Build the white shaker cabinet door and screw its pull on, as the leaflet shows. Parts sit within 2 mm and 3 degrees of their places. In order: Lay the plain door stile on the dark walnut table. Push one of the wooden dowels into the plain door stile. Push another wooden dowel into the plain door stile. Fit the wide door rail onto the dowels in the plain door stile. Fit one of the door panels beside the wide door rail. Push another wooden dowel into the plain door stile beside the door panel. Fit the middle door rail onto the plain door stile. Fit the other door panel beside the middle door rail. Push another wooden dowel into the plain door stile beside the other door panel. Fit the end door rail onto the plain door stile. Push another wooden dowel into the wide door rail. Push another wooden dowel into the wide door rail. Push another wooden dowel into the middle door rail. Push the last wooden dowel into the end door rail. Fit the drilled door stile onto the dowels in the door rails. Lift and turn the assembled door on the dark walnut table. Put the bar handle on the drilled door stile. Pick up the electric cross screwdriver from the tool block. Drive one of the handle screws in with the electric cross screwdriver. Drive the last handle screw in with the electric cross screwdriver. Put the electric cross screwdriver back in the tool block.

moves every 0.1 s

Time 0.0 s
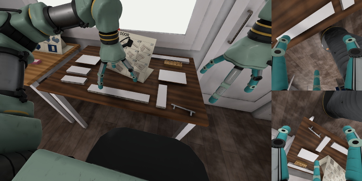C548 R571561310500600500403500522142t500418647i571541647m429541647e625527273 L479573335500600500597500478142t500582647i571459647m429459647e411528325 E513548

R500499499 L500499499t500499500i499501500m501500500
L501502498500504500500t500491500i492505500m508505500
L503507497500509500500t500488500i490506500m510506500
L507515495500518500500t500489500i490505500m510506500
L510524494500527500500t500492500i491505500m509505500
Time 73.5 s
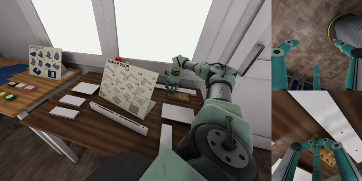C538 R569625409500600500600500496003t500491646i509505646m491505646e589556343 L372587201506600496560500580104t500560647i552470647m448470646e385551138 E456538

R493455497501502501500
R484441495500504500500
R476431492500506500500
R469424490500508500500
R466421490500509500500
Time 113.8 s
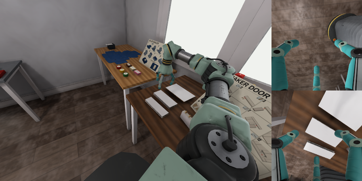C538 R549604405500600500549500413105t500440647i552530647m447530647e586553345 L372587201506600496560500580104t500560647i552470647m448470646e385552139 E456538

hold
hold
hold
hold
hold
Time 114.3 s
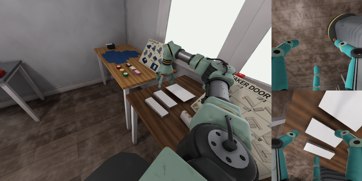C538 R549604404500600501549501413105t500440647i552530647m447530647e587553345 L372587201506600496560500580104t500560647i552470647m448470646e385552139 E456538

R500501499
R501511499
R501522499
R502532500
R502535500
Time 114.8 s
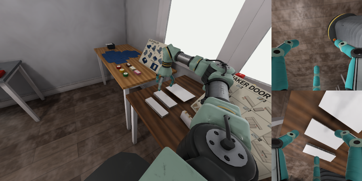C538 R549610405500600500549500413105t500440647i552530647m447530647e587555345 L372587201506600496560500580104t500560647i552470647m448470646e385552139 E456538

R502527500
R501515500500500500500
hold
hold
hold
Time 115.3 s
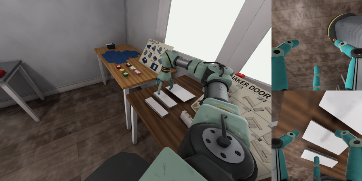C538 R549617405500600500549500413105t500440647i552530647m447530647e587556345 L372587201506600496560500580104t500560647i552470647m448470646e385552139 E456538

R500507499
R500516499
R501529499
R501536499
R501534499
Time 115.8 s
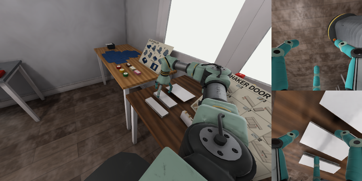C538 R549626405500600500549500413105t500440647i552530647m447530647e586558345 L372587201506600496560500580104t500560647i552470647m448470646e385552139 E456538

R501527499
R501516499
hold
hold
R500499499500501500500
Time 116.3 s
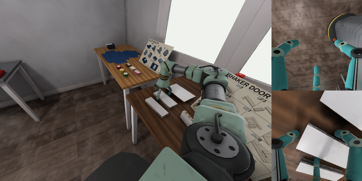C538 R550632405500600500549500413105t500440647i552530647m447530647e586560345 L372587201506600496560500580104t500560647i552470647m448470646e385552138 E456538

hold
hold
hold
Rt500505500i495498500m504498500
hold
Ri495498500m504498500
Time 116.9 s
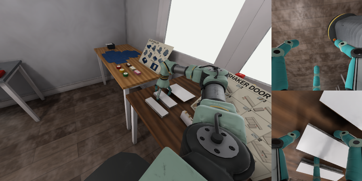C538 R550632405500600500548500412098t500443647i549529646m450529647e585560345 L372587201506600496560500580104t500560647i552470647m448470646e385552138 E456538

Rt500502500i495497500m504498500
Ri496497500m504498500
Rt500502500i496497500m504498500
Rt500503500i496497500m504498500
Rt500503500i499500500m504498500
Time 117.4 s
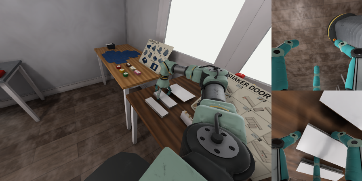C538 R549632405500600500548500412090t500446647i545526646m454526647e585560345 L372587201506600496560500580104t500560647i552470647m448470646e385552138 E456538

Rt500504500i500501500m500501500
Rt500505500i500501500m500501500
Rt500500499
Rt500507499i488493499m512493499
Rt500516498i477486496m524486496
Rt500524496i470482492m531482492
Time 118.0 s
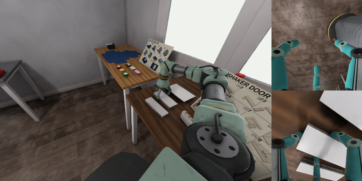C538 R549632405500600500548500412083t500451646i543524647m456525647e585560345 L372587201506600496560500580104t500560647i552470647m448470646e385552138 E456538

Ri471484492
Rt500521496i472487493
Ri471488492m530484492
Rt500519496
hold
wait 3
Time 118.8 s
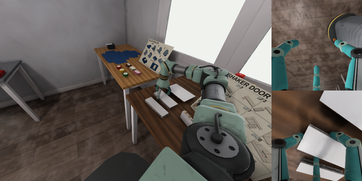C538 R549632405500600500548500412079t500454646i541522646m456524647e586560345 L372587200506600496560500580104t500560647i552470647m448470646e385552138 E456538

R500492499i471489492m531485492 L506496509502500499500t500493500i493504500m508505500
R500484499 L513493522504501497500t500489500i490506500m511506500
R498470497 L523489541507502494500i490506500m511506500
R493460494499502501500 L531485556509502492500t500493500i490506500m510506500
R478458482496508503500 L537483567511502491500t500496500i490506500m510506500
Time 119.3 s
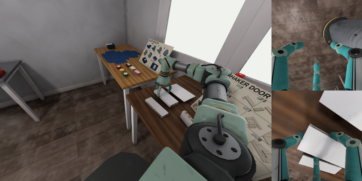C538 R549625404500600500548500412079t500454646i541523646m456524647e586558345 L378584211510599501561493579080t500549647i541476647m460476646e381550145 E456538

R461461470493515506500 L540481573512502490500t500496500i490506500m510506500
R447468460490521507500 L541481575513503489500t500489500i489506500m510506500
R440472454488524508500i470489492m532486491 L542480576514503489500t500488500i495502500m504503500
R437476452486524508500 L542480576514503489500t500488500i495503500m504503500
R437477451485525508500 L542480576514502489500t500498499i495503499m505503499
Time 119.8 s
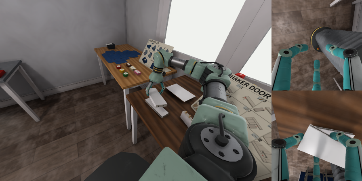C538 R530613390489599490524493403079t500455646i541523646m456524647e585556345 L394577241523596517561472574053t500536647i529483647m471483647e371549167 E456538

R437478450484524508500e485499510 L542480576514502489500t500491497i484509495m516509495
R437477450484525507500e483499511 L542481577514502489500t500497499i497502499m503501499
R437477450483524506500e481499511 L542480577515502490500t500489498i490506496m510505496
R436477451483524505500e478500512 L542481576515502490500t500501502i507496503m493496503
R437478451482524505500i470490492 L542480576515502490500
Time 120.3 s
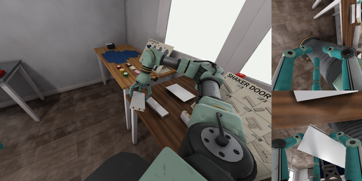C538 R502604369474593474490471405079t500455646i541523646m456524647e580556349 L412569275538586534558449564035t500528646i521488645m479488645e367552195 E456538

R436478451481523504500 L542481576514502490500
R437478450480523504500 L541481575514502491500
R436478450479522503500 L540482571514502491500
R436477450479522502500t500517497m532487492 L534484560512501493500
R436478450479521502500 L526487546510501494500
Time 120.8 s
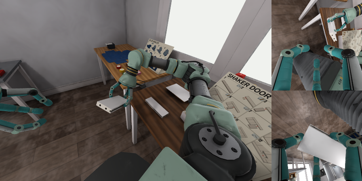C538 R477596349461583461465447423079t500455646i541523646m456524647e569558353 L428562303549574546552433552045t500531647i526485647m474485647e372555221 E456538

R437478451478521501500 L516491528
R440479453479519501500
R449481460481516500500
R461485468485512500500
R476490480490508500500 L500499499
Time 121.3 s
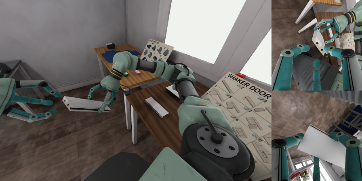C538 R457589334452573452451432446079t500455646i541523646m456524647e554562357 L431560309551571549551430549045t500531647i526485647m474485647e374556227 E456538

R488494489 L501499499
hold
Rt500516497i469491492m533487491
hold
Rm532488492
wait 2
L499499497
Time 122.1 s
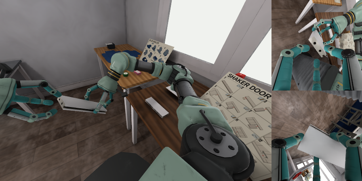C538 R454588332450571450449429451079t500455646i541524646m456524647e552563358 L431560309551571549551429549045t500531647i526485647m474485647e374556227 E456538

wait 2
L499498498
hold
Rt500515498m533489492
hold
L500499498 B500500498
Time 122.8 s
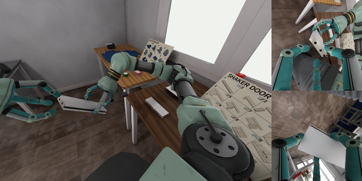C538 R454588332450571450449429451079t500455646i541524646m456525647e552563358 L430560309551571549551430549045t500531647i526485647m474485647e374556227 E456538

B499501491
B497503479
B496504466
B494505455
B493507445
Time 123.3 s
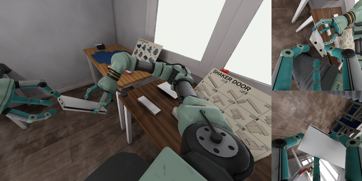C538 R454588331450571451449429451079t500455646i541524646m456525647e552563358 L430560309551571549551429549045t500531647i526485647m474485647e374556227 E456538

B492508436
B492509428
B491510422
Rt500514497i469491492m533490492 B490510418
B490510416
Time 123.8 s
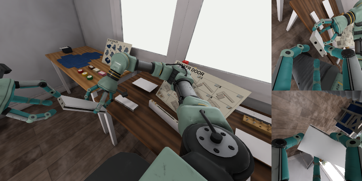C538 R454588332450571450449429451079t500455646i541524646m456525647e548563360 L430560309551571549551429549045t500531647i526485647m474485647e374556224 E456538

B490510416
B490511417
B490510421
B491509427
B492508434
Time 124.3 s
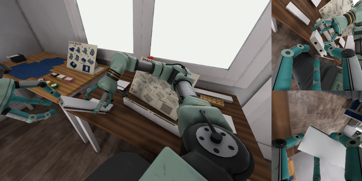C538 R454588332450571451449429451079t500455646i541524646m457525647e549563360 L430560309551571549551430549045t500531647i526485647m474485647e374556224 E456538

B493507443
B494506453
Rt499513498i468492492 B496505464
B497503476
B499501488
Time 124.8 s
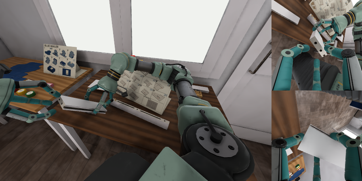C538 R454588332450571451449429451079t500455646i541524647m456525647e551563358 L430560309551571549551430549045t500531647i526485647m474485647e374556227 E456538

B500499493
B501498487
B501496475
B501493462
B501491451
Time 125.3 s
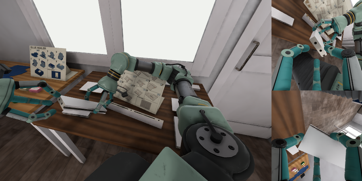C538 R454588332450571451449430451079t500455646i541524647m456525647e550563359 L430560309551571549551429549045t500531647i526485647m474485647e374556225 E456538

R503498500500500501500t499512498m534490492 B502489442
B502488433
B502487426
B502487421
B503486418
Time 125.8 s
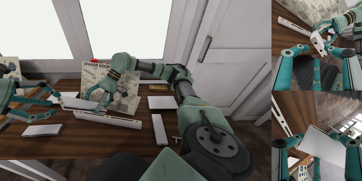C538 R454588332449571451449429451079t500455646i541524647m456526647e548563358 L430560309551571549551430549045t500531647i526485647m474485647e374556222 E456538

B503485416
B503485416
B502485419
B502486423
B502487429
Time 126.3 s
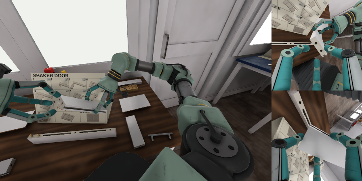C538 R454588331449571450449429451079t500455646i541524647m456526647e549563358 L430560308551571549551430550045t500531647i526485647m474485647e373556222 E456538

B502489436
B502490445
B501492455
Rt499511498i468492491m534491491 B501494467
B501497479
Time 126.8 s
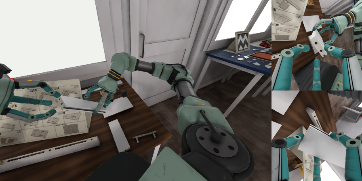C538 R454588331449570451449429451079t500455646i541524646m457526647e551563357 L430560308550571549551430549045t500531647i526485647m474485647e373556225 E456538

B501499490
Rt499511498
Rt499511498
Rt499511498
Rt499511498
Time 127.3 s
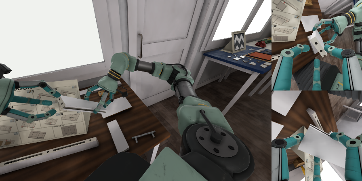C538 R454588332449571451449429451079t500455646i541524646m457526647e552563358 L430560309551571549551429549045t500531647i526485647m474485647e374556227 E456538

Rt499511498
Rt499511498
Rt499511498
Rt499511498
Rt499511498
Rt499511498m534491491
Rt499511498
Rt499511498
Rt499510498
Rt499510498 L502501500
Rt499510498 L506504503499499499500
